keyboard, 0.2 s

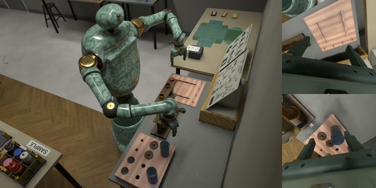R 54 981 647, 0 100 0, 53 0 -85, 80. L 182 938 1228, 0 100 0, 89 0 45, 100. Base. Camera 1234, -8 72 69, 99 11 0

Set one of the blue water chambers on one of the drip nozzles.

R> a20 f26 s30
